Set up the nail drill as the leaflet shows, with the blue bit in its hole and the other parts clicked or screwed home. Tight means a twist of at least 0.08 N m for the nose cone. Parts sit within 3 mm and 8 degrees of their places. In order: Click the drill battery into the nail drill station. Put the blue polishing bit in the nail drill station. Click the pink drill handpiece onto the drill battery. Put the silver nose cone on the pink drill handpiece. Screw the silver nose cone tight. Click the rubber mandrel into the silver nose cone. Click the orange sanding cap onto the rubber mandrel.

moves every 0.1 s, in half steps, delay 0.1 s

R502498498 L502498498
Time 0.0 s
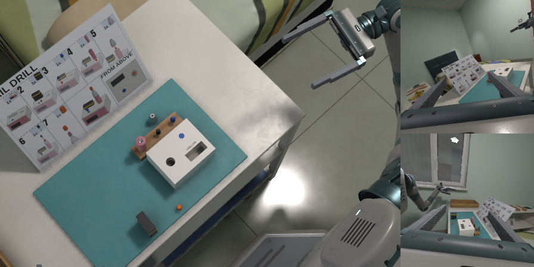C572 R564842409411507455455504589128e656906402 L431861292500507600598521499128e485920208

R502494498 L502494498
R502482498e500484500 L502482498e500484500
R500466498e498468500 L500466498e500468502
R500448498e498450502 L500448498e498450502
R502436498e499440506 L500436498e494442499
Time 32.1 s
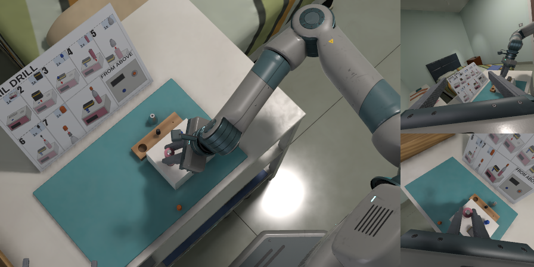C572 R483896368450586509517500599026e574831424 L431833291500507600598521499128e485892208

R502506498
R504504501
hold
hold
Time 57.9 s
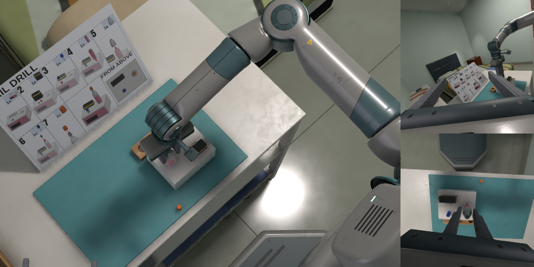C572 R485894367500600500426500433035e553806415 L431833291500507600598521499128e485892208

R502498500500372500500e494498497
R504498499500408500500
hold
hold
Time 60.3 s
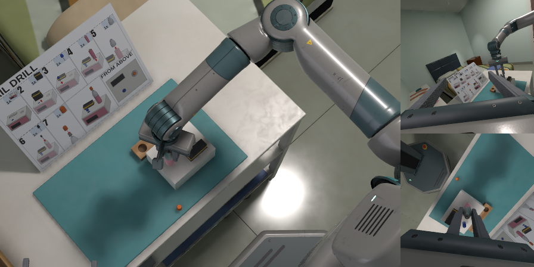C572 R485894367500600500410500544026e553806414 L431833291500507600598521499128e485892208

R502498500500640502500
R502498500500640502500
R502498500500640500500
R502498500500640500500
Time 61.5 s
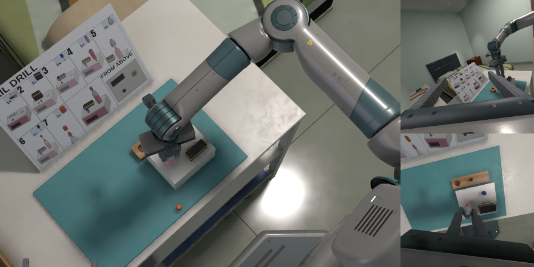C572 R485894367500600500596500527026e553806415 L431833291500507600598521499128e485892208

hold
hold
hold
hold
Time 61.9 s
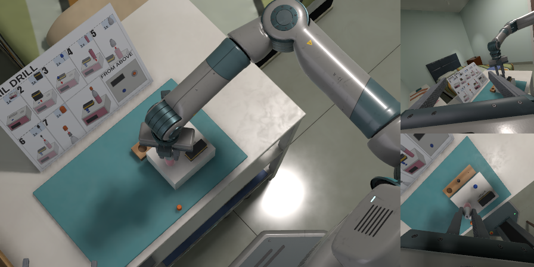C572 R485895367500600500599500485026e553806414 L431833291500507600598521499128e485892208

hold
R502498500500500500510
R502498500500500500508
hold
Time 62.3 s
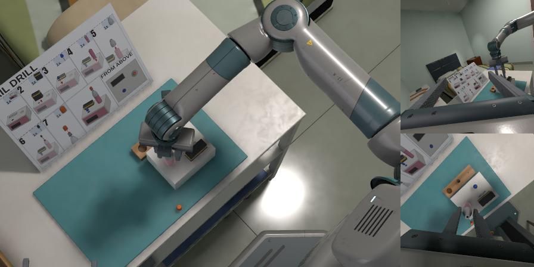C572 R485895367500600500599500485036e553806414 L431833291500507600598521499128e485892208

hold
R504498501500478500500
R504496501500436500500
R504496501500398500500
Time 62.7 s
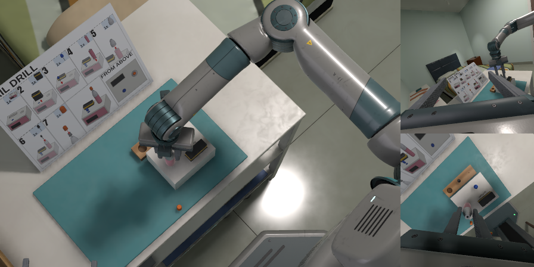C572 R485894367500600500600500491034e553806414 L431833291500507600598521499128e485892208

R502496500500376500500
R502496498500370500500e496498498
R502496498500366500500
R502496500500366502500
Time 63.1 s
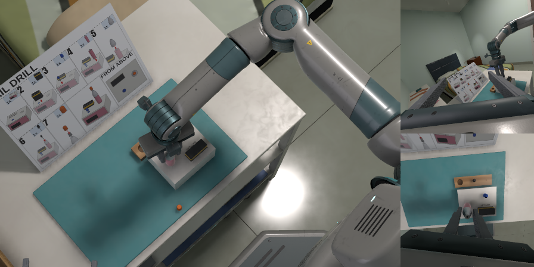C572 R485894367500600500583500556034e553806414 L431833291500507600598521499128e485892208

R502496500500366502500
R504496501500366500500
R504496501500366500500e498494498
R502498500500366500500
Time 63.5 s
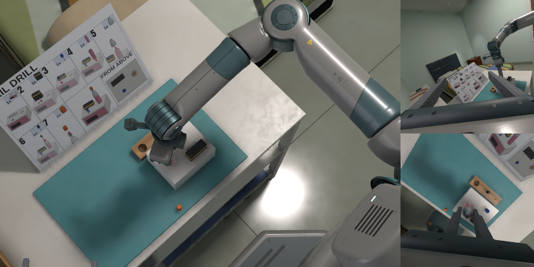C572 R485894367500600500520500598034e553806415 L431833291500507600598521499128e485892208

R502498500500366500500
R502498498500366500500
R504498501500366500500
R504498501500364500500
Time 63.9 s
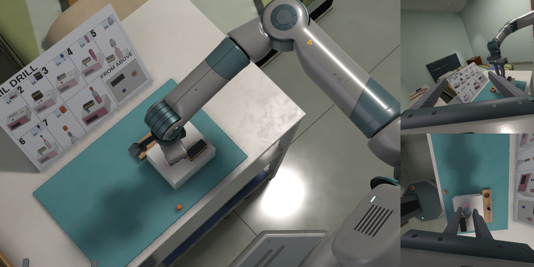C572 R485894367500600500446500584034e553805414 L431833291500507600598521499128e485892208

R502498500500364500500
R502498498500366500500
R502498498500366500500e495498495
R502498500500366500500
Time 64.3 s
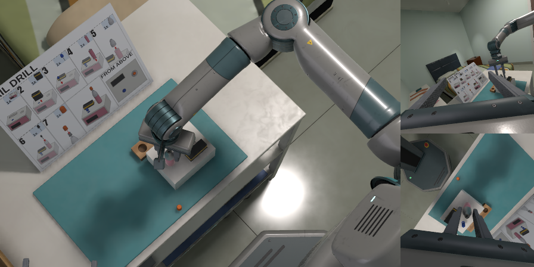C572 R485894367500600500402500522034e553806414 L431833291500507600598521499128e485892208

R502498500500366500500
R504498501500366500500
R504498501500366500500
R504498501500366500500
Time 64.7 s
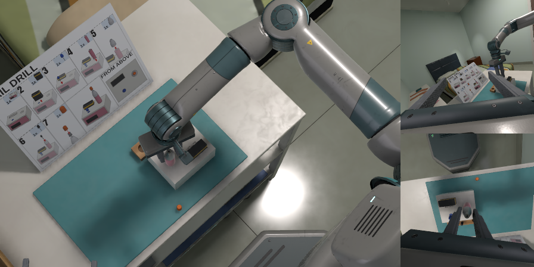C572 R485894367500600500415500448034e553805414 L431833291500507600598521499128e485892208

R502498500500366500500e496500498
R502498500500366500500
R502498498500364500500
R502500498500388500500
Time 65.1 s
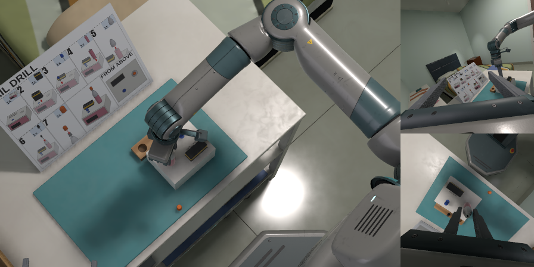C572 R485894367500600500475500403034e553805415 L431833291500507600598521499128e485892208

R502498500500430500500
R502498500502468500500
hold
hold
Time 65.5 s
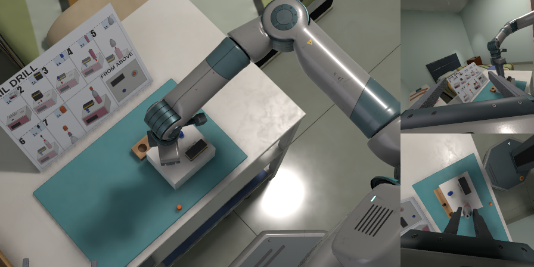C572 R485894367500600500515500401034e553806414 L431833291500507600598521499128e485892208

hold
R504498501500500500466
hold
hold
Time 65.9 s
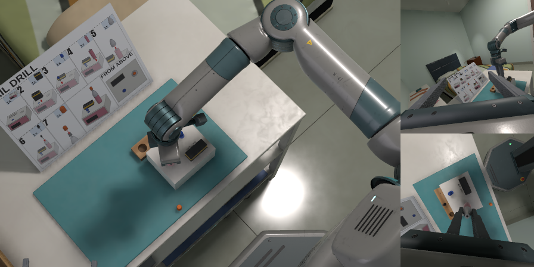C572 R485894367500600500516500401026e553805414 L431833291500507600598521499128e485892208

hold
R502498500500524500500
R502498500500566500500
R502500500500606500500e498500500
R502500500500628502500
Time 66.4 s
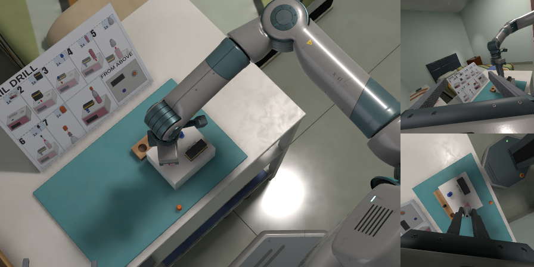C572 R485894367500600500503500400026e553806414 L431833291500507600598521499128e485892208

R502500500500636502500
R502500500500640502500
R502502500500640502500e498502500
R502502500500640502500
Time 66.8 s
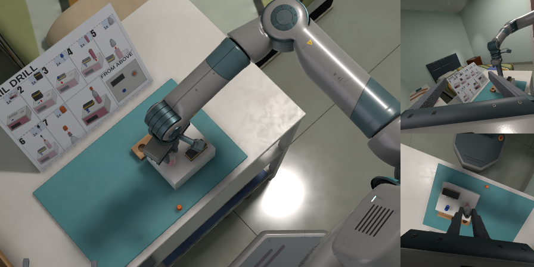C572 R485894367500600500434500425026e553806414 L431833291500507600598521499128e485892208

R502502498500640502500
R502502498500640502500
R502504498498640502500e498504500
R502504500498640502500
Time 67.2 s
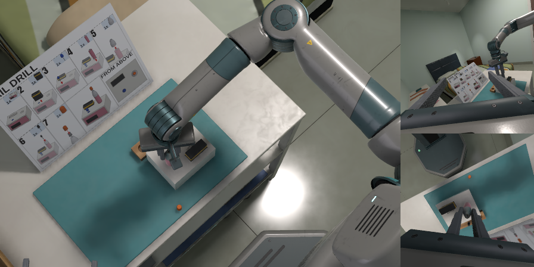C572 R485894367500600501400500496026e553806414 L431833291500507600598521499128e485892208

R502504500498640502500
R502504500500640500500
R502504500500640500500
R502504500500640500500
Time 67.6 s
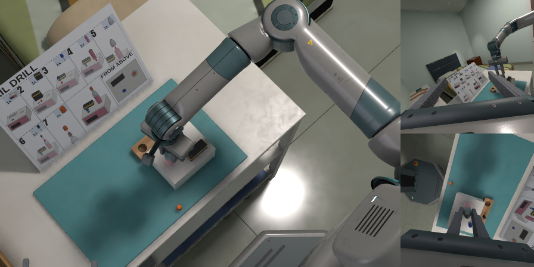C572 R485894367500600500428500569026e553806414 L431833291500507600598521499128e485892208

R502504500500640500500e498502500
R502504500500640500500
R502504500500640500500
R502504500500640502500
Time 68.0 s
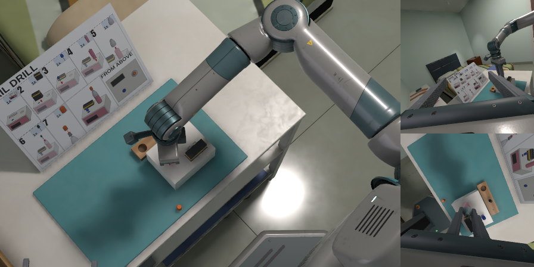C572 R485894367500600500500500600026e553806414 L431833291500507600598521499128e485892208

R502504500500640502500
R502504500500640502500
R502504500500640500500e496502498
R502504500500640500500
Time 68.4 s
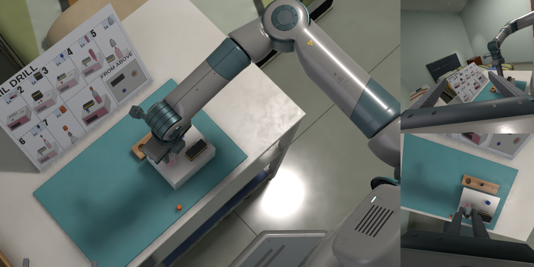C572 R485894367500600500571500570026e553806415 L431833291500507600598521499128e485892208

R502502498500618500500
R502500498500576500500
hold
hold
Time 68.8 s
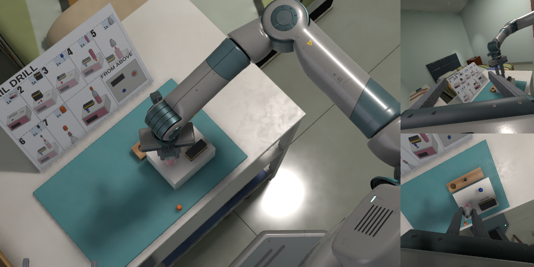C572 R485895367500600500599500510027e553806414 L431833291500507600598521499128e485892208

hold
hold
R502500500500502500514
hold
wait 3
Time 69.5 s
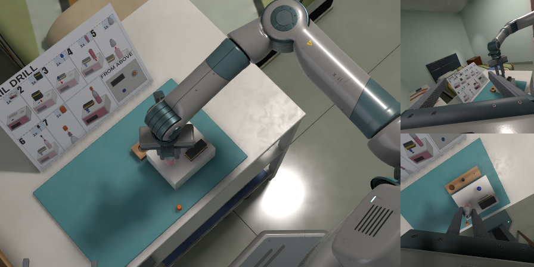C572 R485895367500600500600500505026e553806414 L431833291500507600598521499128e485892208

hold
hold
hold
hold
hold
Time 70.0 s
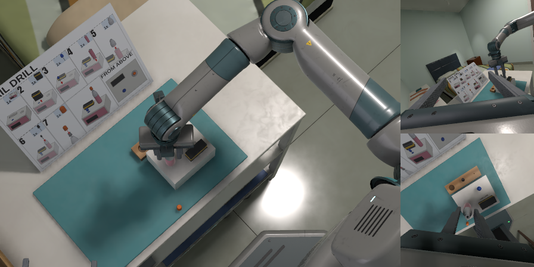C572 R485895367500600500600500504040e553807414 L431833291500507600598521499128e485892208

R504466501
R502436502500498502500
R496412516506488503500
R492418531510476503500
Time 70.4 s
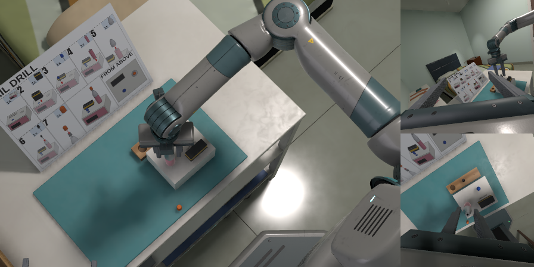C572 R485889367499600500600501505040e553804415 L431833291500507600598521499128e485892208

R483458552515466506500
R477508570517460506500
R474550577519456507500
R474570577519454507493
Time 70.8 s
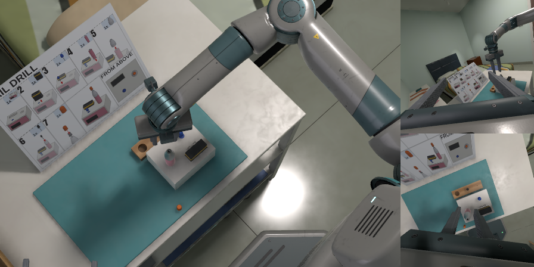C572 R482883376496600508597502524040e555798415 L431833291500507600598521499128e485892208

R477580572521454509500
R478584564521454509500e501542504
R481588552521456509500e500542500
R482584542519460509500
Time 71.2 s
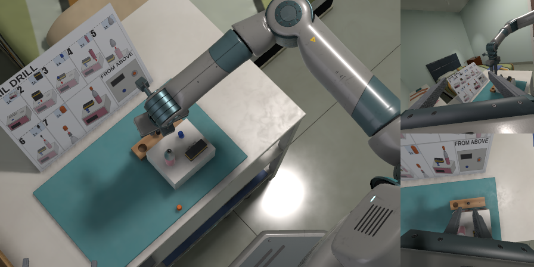C572 R477897388488598517587502549033e555804416 L431833291500507600598521499128e485892208

R488574527513470506500
R494556515507480505500
R499534504504490502500
hold
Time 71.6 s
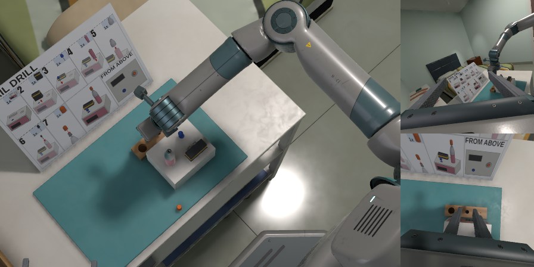C572 R475909392482596521578500563033e555811416 L431833291500507600598521499128e484893208

R504504501
hold
hold
hold
hold
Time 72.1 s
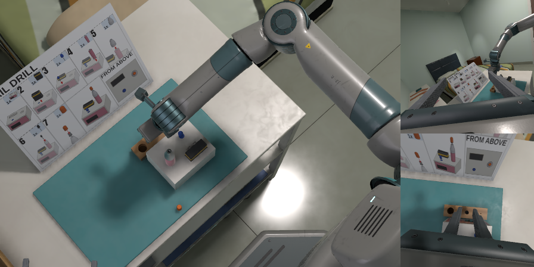C572 R475910392482596522577500564033e555812416 L431833291500507600598521499128e484893208

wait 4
R502514500
R502530500
R502540500
R500534500
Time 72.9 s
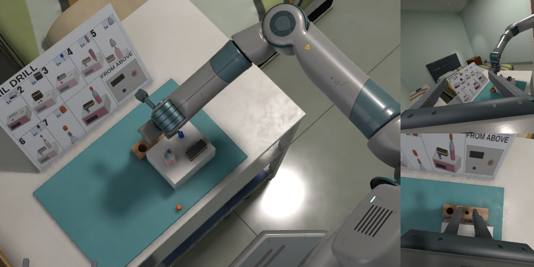C572 R475913392482596522577500564033e555814416 L431833291500507600598521499128e484893208

R502522500
hold
hold
hold
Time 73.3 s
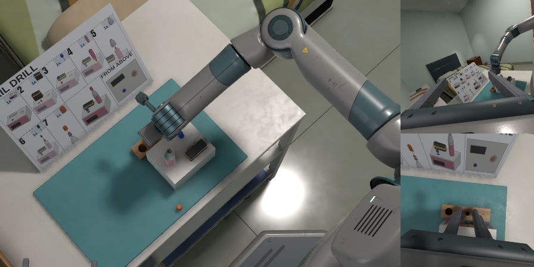C572 R475917392482596522577500563033e555817415 L431833291500507600598521499128e484893208

R502498500500500500467
hold
hold
hold
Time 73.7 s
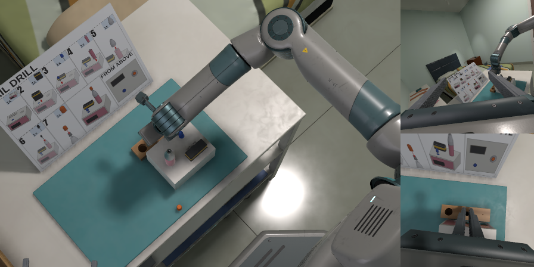C572 R475917392482596522577500563010e555817415 L431833291500507600598521499128e484893208

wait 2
R502480500
R502460498500498502500
R502432496500486502500e509452511
R503414490500472502500
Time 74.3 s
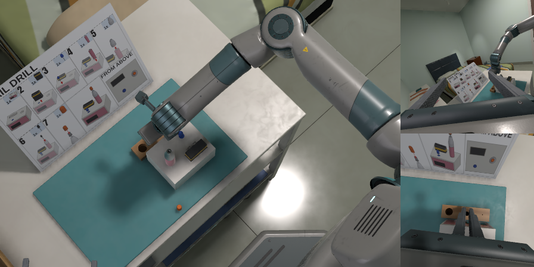C572 R475915392482596522577500564010e555816416 L431833291500507600598521499128e484893208

R506400483500460502500
R510396473500454500500
R515396466502452500500
R516400458500452500500e523430511
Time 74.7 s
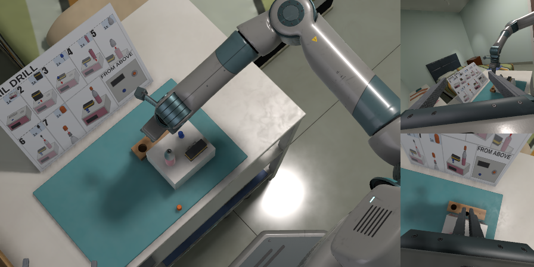C572 R475900390477596518563501577010e559805419 L431833291500507600598521499128e484893208

R519402450500452502500
R521406444500452502500
R524412437500450502500
R527418433500452500500
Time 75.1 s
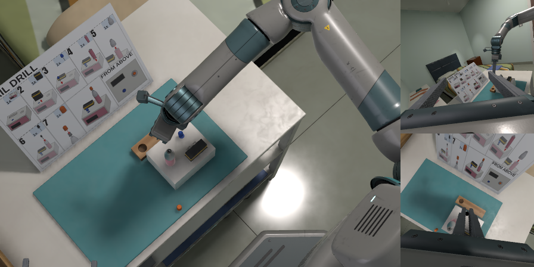C572 R478884382472595512540500592010e563794421 L431833291500507600598521499128e485892208

R529434429500454500500
R527454431500458500500
R523486447500468500500
R512510469500480500500
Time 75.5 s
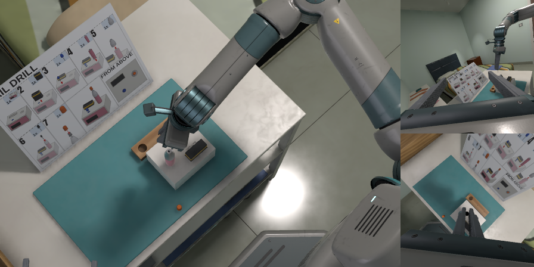C572 R482872371469595504514500599010e565787421 L431833291500507600598521499128e485892208

R508518487500490500500e496510499
Re498504500
hold
hold
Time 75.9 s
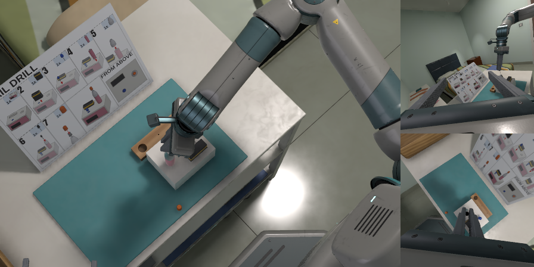C572 R483874367469595502505500600010e565787421 L431833291500507600598521499128e485892208

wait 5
R502498500
hold
R502500500500500502500
R502504500
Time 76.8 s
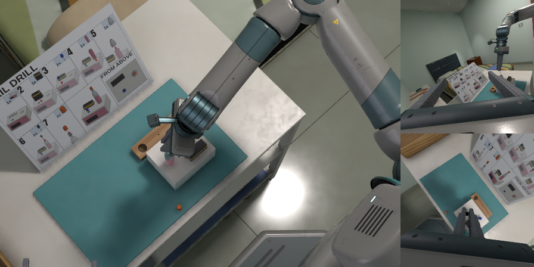C572 R483874367469595502505500600010e565787421 L431833291500507600598521499128e485892208

R504508501
R504508501500500502500
R504508501
R504508501
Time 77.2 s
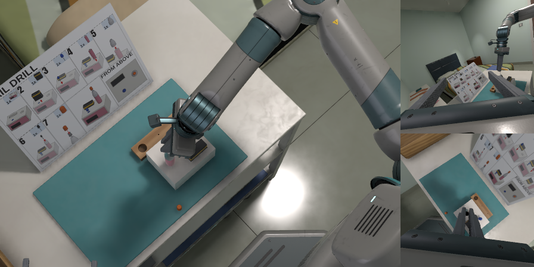C572 R483876367468595501505500600010e565788421 L431833291500507600598521499128e485892208

R504508501
R502510498
R502508498
hold
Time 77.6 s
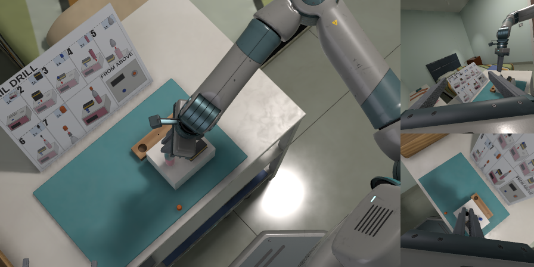C572 R483877367468595501505500600010e565789421 L431833291500507600598521499128e485892208

hold
hold
R504510501
R502520500
R502524500
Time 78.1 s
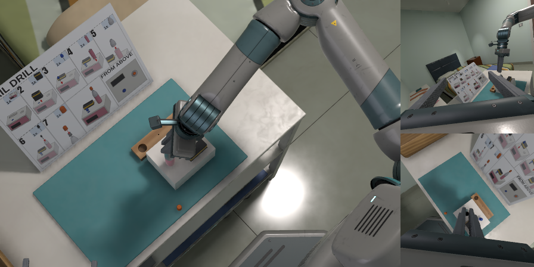C572 R483878367468595501505500600010e565790421 L431833291500507600598521499128e485892208

R502520500
R502516500
R502520500
hold
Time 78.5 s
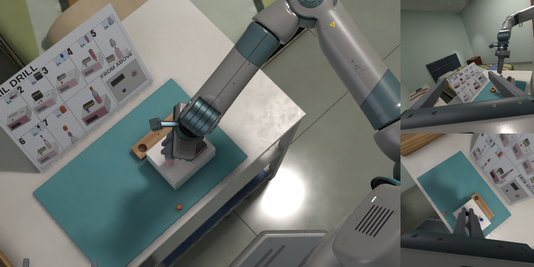C572 R483881367467594502505500600010e564792422 L431833291500507600598521499128e485892208

hold
R502510500
R504502501
R504500501
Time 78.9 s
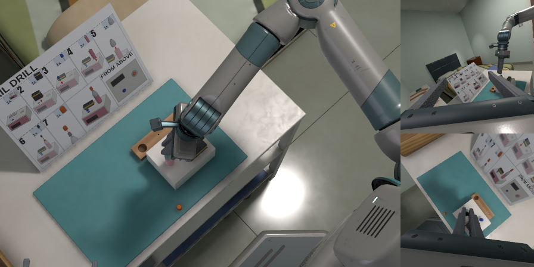C572 R483881367467594502505500600010e564793422 L431833291500507600598521499128e485892208

hold
hold
R502498500
R502496500
hold
